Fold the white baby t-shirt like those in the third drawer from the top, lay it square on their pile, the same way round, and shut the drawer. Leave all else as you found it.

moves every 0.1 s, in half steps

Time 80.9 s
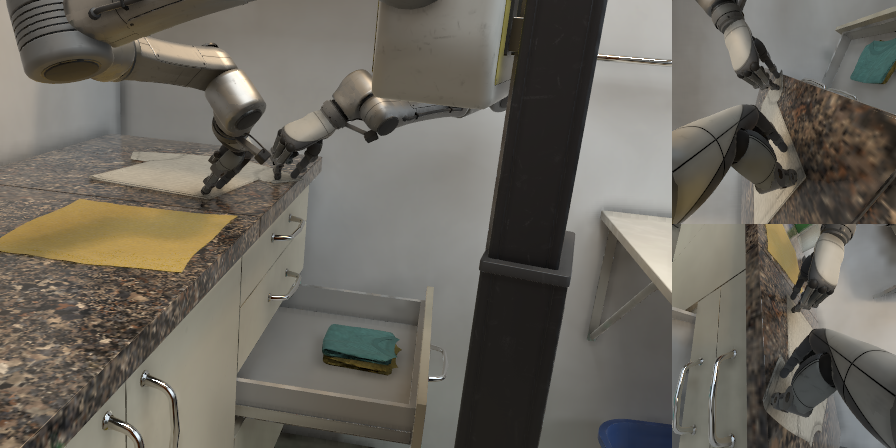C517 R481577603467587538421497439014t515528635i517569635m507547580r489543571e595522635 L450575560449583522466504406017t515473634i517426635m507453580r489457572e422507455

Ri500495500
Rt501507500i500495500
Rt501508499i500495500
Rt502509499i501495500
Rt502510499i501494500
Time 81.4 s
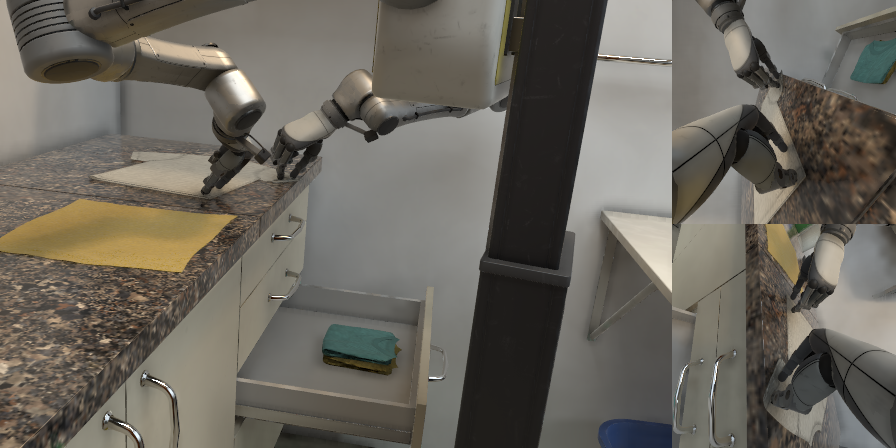C517 R481577603468587538421497439008t515530635i517562636m507547580r489543571e594522635 L450575560449583522466504406017t515473634i517426635m507453580r489457572e422507455

R500504497i501494500
Rt502509499i501494500
Rt502509499i501494499
R500502497i501493498
Rt502509499
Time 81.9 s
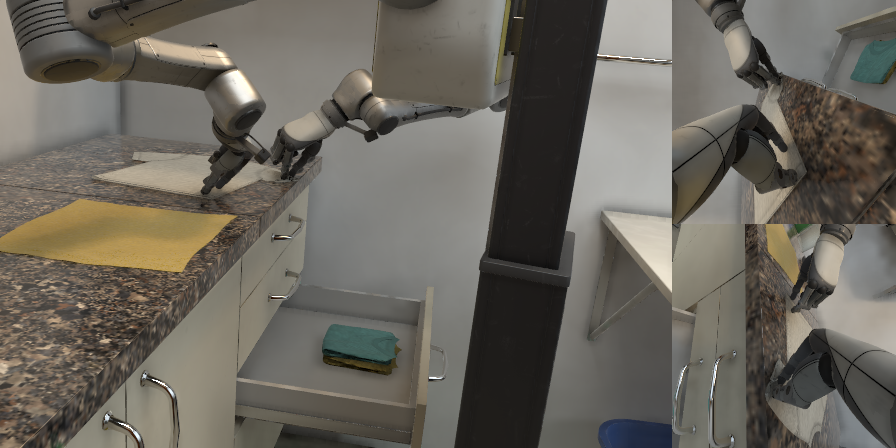C517 R481576603467587538421497439000t516537635i518554635m507547580r489543571e594522635 L450575560449583522466504406017t515473634i517426635m507453580r489457572e422507455

R501504499t501508499
R501504499t501508499
Rt501509499
Rt501508498i500497499
Rt502515495i502490497m500500497r500500498
R500504497t503522492i503483493r500500497
Rt503523492i503482493m500500496r500500497
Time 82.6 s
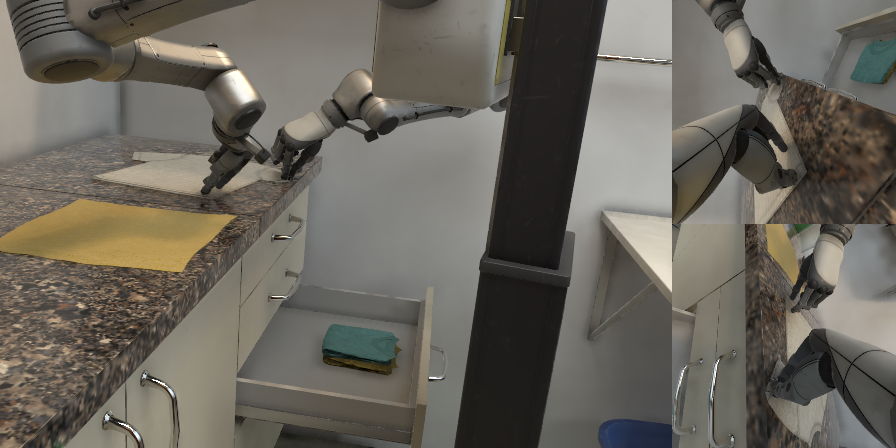C517 R481576603467587538421497439000t517540636i519554635m507547578r489543569e595522635 L450575560449583522466504406017t515473634i517426635m507453580r489457572e422507455

R500502497t503523492m500500497r500500497
Rt502523492m500500497r500500497
R501504499t503524492i502482492m500500497r500500497
Rt503524492m500500497r500500497
Rt503524492m500500497r500501497
Rt503523492m500500497r500501497
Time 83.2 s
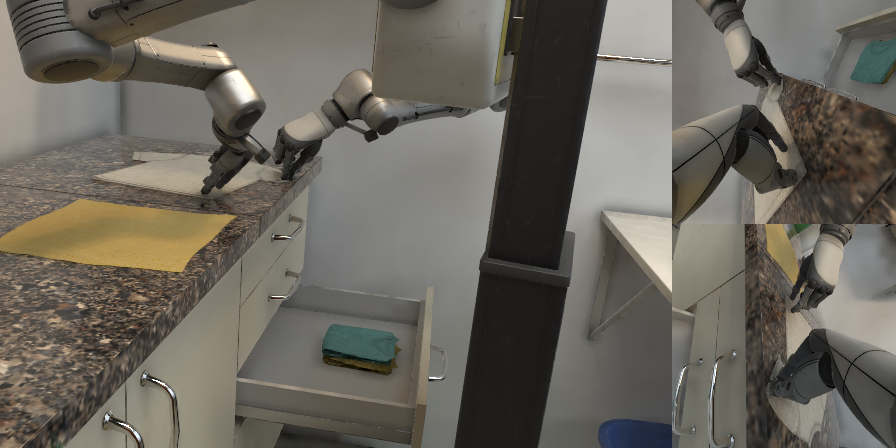C517 R481576603467587538421497439000t517541636i520555636m507547572r489544564e595522635 L450575560449583522466504406017t515473634i517426635m507453580r489457572e422507455

Rt503523492m500500497r500501497
R500502497t503523492m500500497r500501498
Rt503523492m500501498r500501498
Rt503523492m500501498r500501499
R501504499t503523492m500501499r500501499
Rt503523492m500501499
Rt503523492
R501502499t503523492
Rt503523492
Rt503523491
Rt503523491
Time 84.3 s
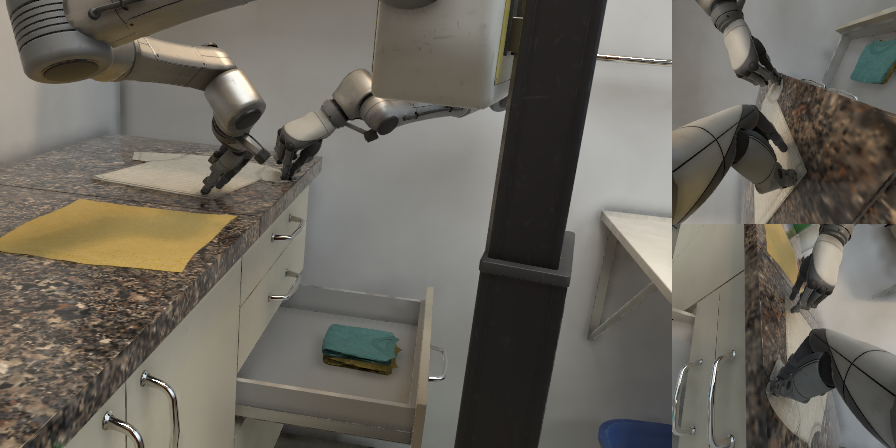C517 R481576603467587537421496439000t517541636i520555636m507549567r489546560e595522635 L450575560449583522466504406017t515473634i517426635m507453580r489457572e422507455

Rt503523491
Rt503523492
Rt503523492 L500500497499498499500
Rt503523492 L500506497493498499500
Rt503523491 L501508499492498500500
Rt503522491 L501506499
Rt503522491 L500506497
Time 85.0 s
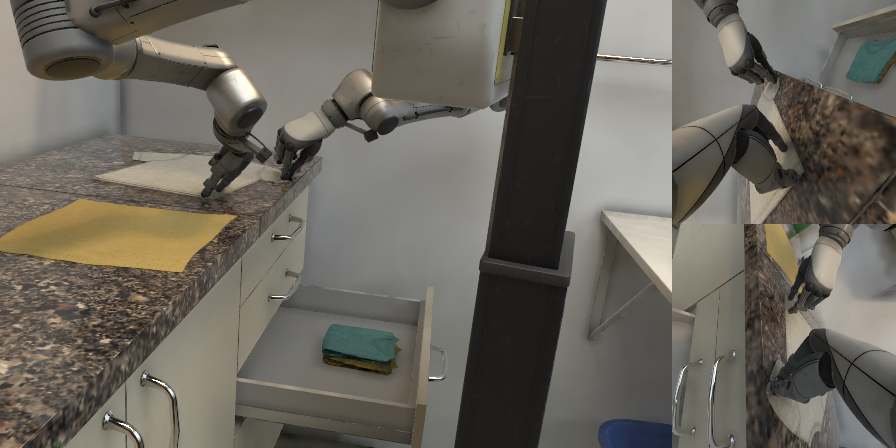C517 R481576603467587537421496439000t517541636i520555636m507549567r489546560e595522635 L450577560449584518467500405017t515473634i517426635m507453580r489457572e421506458

Rt503522492 L500506497
Rt503523492 L500506497
Rt503523492 L500506497
Rt503523492
Rt503523492 Li500499501
Rt503523492
Rt503522492
Rt503522492 Lt500499499i500498500
Rt503522492
Rt503522492
